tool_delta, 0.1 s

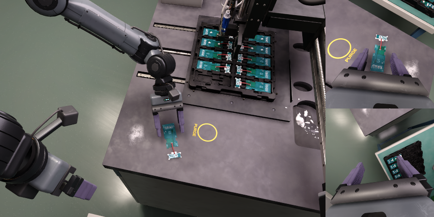R -193 466 114, 11 99 4, 88 -8 -46, 94. L 8 713 329, 12 71 -70, -99 0 -17, 64. Base. Camera 1620, -2 87 50, 100 2 0

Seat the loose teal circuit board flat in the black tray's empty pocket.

R500500500 L500500502500500500500 B500500500
